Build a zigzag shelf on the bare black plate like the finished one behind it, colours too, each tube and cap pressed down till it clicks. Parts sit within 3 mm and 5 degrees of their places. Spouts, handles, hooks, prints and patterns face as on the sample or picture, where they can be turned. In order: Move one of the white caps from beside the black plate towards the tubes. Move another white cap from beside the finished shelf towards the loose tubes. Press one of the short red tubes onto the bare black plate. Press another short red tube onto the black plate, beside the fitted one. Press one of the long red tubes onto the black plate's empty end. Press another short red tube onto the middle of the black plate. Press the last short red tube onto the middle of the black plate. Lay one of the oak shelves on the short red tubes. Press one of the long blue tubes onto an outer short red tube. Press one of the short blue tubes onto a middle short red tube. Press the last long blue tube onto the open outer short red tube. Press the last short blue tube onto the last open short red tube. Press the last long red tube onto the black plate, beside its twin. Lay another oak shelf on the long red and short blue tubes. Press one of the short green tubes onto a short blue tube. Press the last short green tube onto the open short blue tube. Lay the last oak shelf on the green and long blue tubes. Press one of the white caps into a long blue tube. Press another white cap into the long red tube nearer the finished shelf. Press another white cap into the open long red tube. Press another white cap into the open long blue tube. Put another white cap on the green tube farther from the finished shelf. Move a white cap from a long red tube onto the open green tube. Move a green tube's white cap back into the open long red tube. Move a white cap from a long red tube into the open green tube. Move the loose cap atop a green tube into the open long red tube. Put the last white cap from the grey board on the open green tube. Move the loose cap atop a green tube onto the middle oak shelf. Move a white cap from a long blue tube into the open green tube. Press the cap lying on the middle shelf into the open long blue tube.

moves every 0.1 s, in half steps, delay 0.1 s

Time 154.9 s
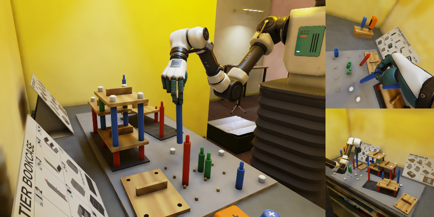C517 R516552431503600497468498405001t516539624i524556626m506554625r490542556l478542551e575554483

R471488564504536502500
R471488564504538502500
R469488563503538504500
R470486566503538504500
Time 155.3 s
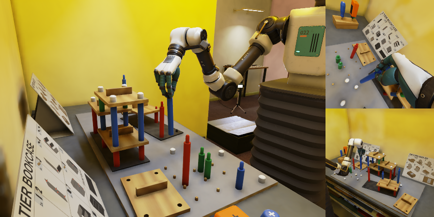C517 R509551445501600498443499418001t516539624i524556626m506554625r490542556l478542551e572555494

R470486566503538504500
R470488566503536504500
R470488566503536504500
R472486567504538502500
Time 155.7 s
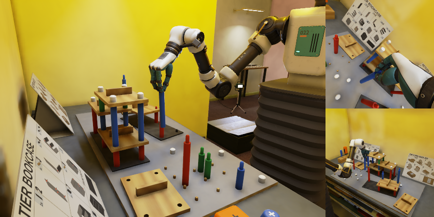C517 R501548459498600500423499436001t516539624i524556626m506554625r490542556l478542551e569555505

R474488567504538502500t500514495i498492497m500493496r500501500
R474488567504538502500
R475488568504538502500
R478488568504538502500
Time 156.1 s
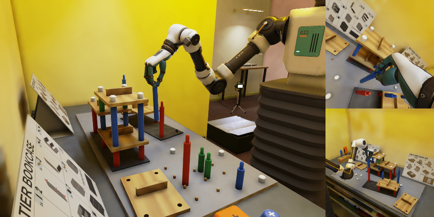C517 R495547474498600502408499461001t516539624i524556626m506554625r490543556l478542551e567552515

R480488568504538502500
R480488568504538500500
R482488569504538497500
R483488568504538497500
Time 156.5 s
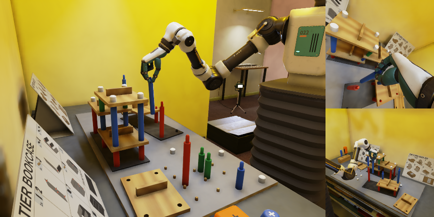C517 R490545489499600505401499488001t516539624i524556626m506554625r490543556l478542551e565549524

R485490567504538497500
R485490567503538499500
R487490568504538500500
R487490568504538497500
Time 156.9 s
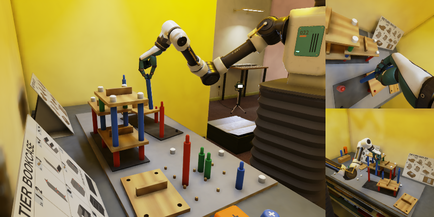C517 R486544503502600507401501516001t516539624i524556626m506554625r490543556l478542551e563544531

R485490567504538497500
R483488568503538499500
R482490565502536501500
R482490565501536503500
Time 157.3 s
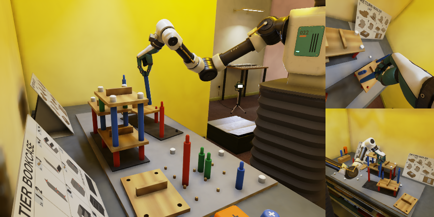C517 R482542518506600508410502543001t516539624i524556626m506554625r490543556l478542551e561539535

R483492563501538503500
R483492563503538504500
R482494560502538505500
R483494559502538505500
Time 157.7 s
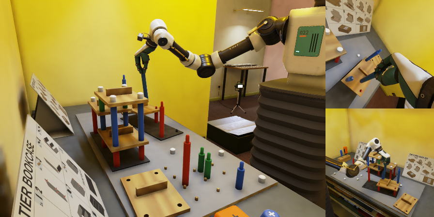C517 R477542532506600506425500566001t516539624i524556626m506554625r490543556l478542551e559535537

R483496559502538505500
R485500560502538505500
R486504561502538505500
R486506561503536506500
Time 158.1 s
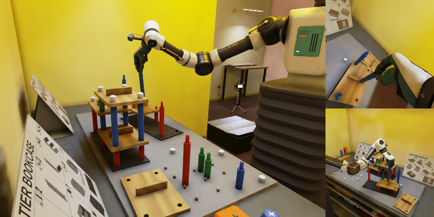C517 R473542545504600505447497585001t516539624i524556626m506554625r490543556l478542551e556532535

R489510560503536506500
R490512558503536506500
R494510551503534506500
R496510543503528506500
